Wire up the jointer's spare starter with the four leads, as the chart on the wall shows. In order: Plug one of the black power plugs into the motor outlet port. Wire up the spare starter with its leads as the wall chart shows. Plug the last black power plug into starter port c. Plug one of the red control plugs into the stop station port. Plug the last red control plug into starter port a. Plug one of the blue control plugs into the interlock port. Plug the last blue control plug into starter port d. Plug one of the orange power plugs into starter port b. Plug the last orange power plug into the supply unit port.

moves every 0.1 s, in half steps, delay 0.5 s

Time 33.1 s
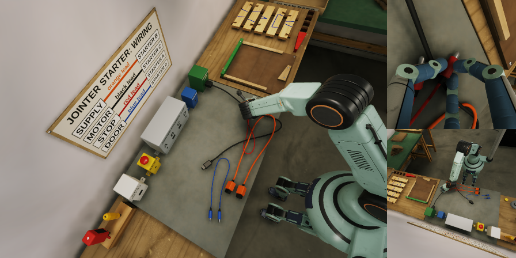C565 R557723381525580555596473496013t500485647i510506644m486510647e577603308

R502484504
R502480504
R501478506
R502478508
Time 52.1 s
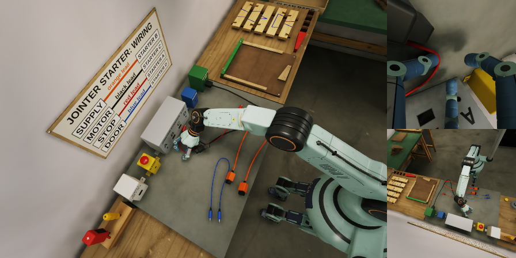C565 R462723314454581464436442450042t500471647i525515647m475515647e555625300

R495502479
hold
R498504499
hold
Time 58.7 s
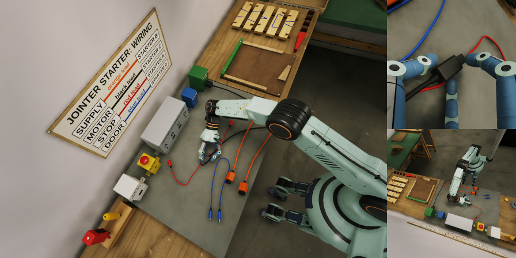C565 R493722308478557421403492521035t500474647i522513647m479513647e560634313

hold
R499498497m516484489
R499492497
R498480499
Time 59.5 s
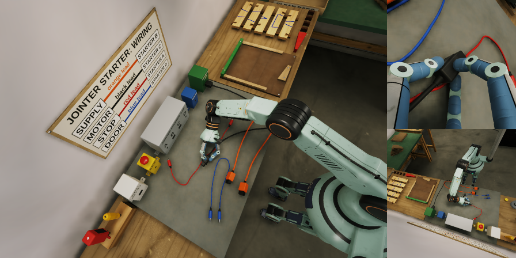C565 R493722308478556420403492521018t500480646i511504642m487515646e561634313

Rt500514494i493497497m515484490
Rt500515493i491496496m517483488
R500500500
hold
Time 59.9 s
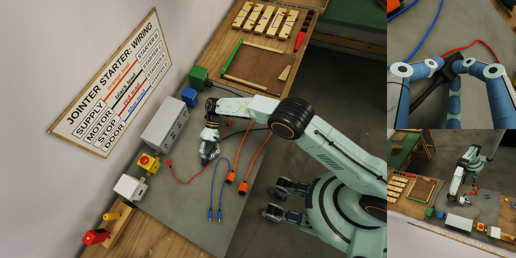C565 R493716308478557421403492521017t500480646i509504642m487514646e562630312

R499496504504502501500m517483488
R496492509512506504500
R493488517519510508500
R490484525524516512500
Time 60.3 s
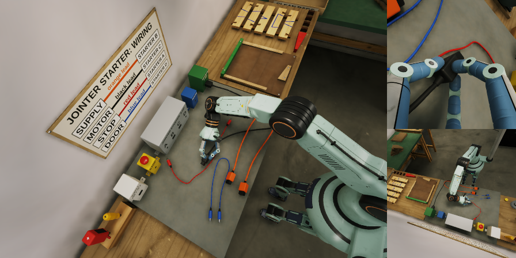C565 R493715308478557421403492521017t500480646i509504642m487514646e562629312

R489482529526520515500
R489480529525522517500
R489482526522522520500
R490484525523520523500
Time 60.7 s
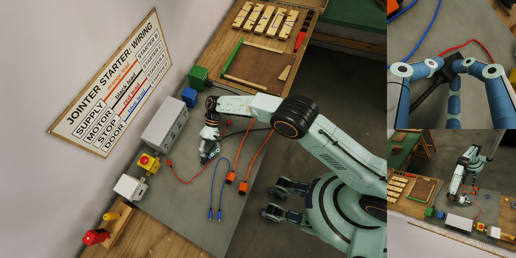C565 R493714310475561425403489523017t500480646i509504642m487514646e563624311

R492486522523520523500
R492486519523520523500
R490486518526520523500t499516493i493496496m517482488
R491488516527520521500
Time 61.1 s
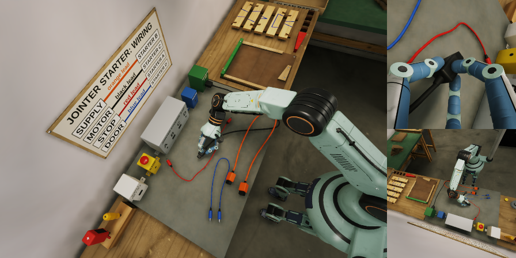C565 R489710316456568441410472534017t500480646i509504642m487514646e569612307

R494488513527520517500
R492488512529520515500
R490488510531520512500
R490488510532520510500
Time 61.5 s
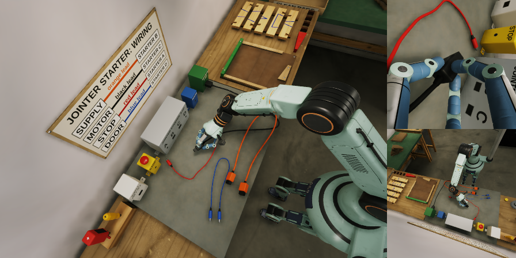C565 R487707321437567461423450540017t500480646i509503642m487514646e573603304

R488490511531520507500
R488492514531520504500t499516492
R488494514533520501500
R485494514533520498500
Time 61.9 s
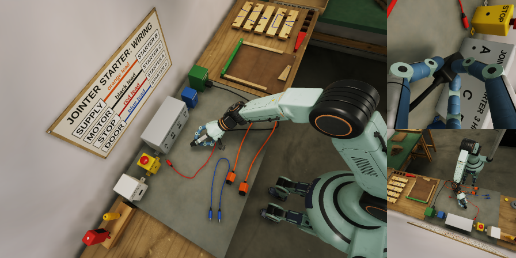C565 R485705325424563485437433538017t500479646i509503642m487514646e575597298

R483494515531522497500
R481496516529522496500
R479498520530522492500
R477498523530522489500t499516492i494496496m517482487
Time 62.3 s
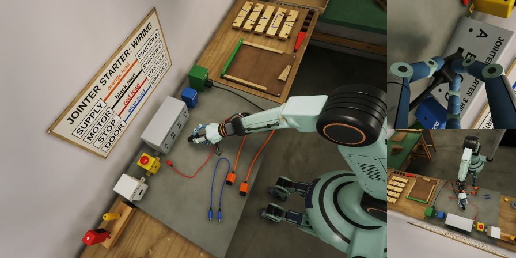C565 R482703328421560511445422530017t500479646i509503642m487514646e574594292

R477504523528524488500t499516492
R476512525527526489500t499516492
R476526520527526489500t499516492i495496497
R478536514528526491500t499516492
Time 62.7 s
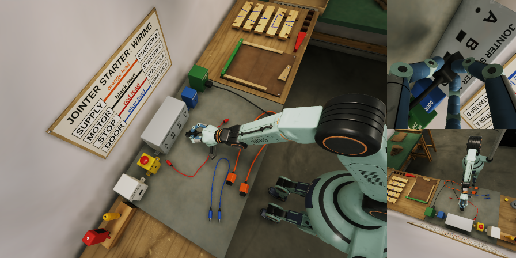C565 R479702332426557536447418520017t500479646i509503642m487514646e570595287

R483540507529524496500t499516492
R487540505530522502500t499516492
R492530504525516503500t499516492
R496516502518510503500t499516492
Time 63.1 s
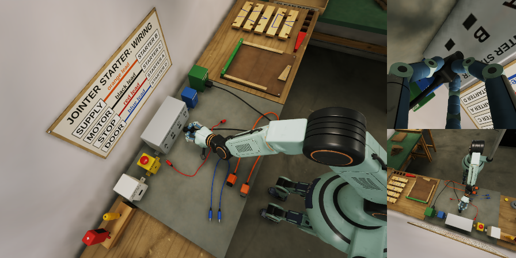C565 R474704338439553559443419513017t500479646i509503642m487514646e562603283

R499506502t499516492i496497497
Rt498516492
Rt498516492m517481486
Rt498516492i496497498
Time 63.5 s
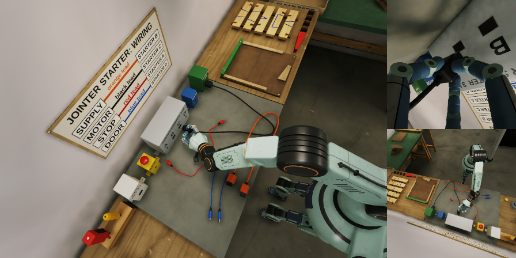C565 R471712340451540577442419506017t500479646i510503642m487514646e551617279

R497502501t498516492
R490506508503500499500t498516492
R482508512504498501500t498516492
R479506512t498516492
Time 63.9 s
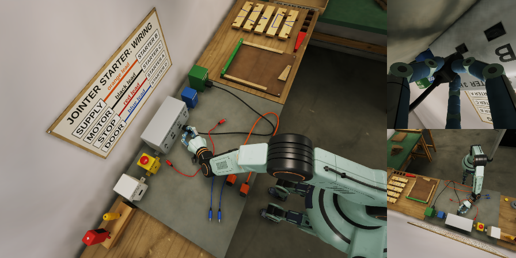C565 R471713340453535581443418503017t500479646i510503642m487514646e550619279

R483504510502500501500t498516492
R487504508t498516492i497497498
R490504508499500502500t498516492
R494508508495500504500t498516492
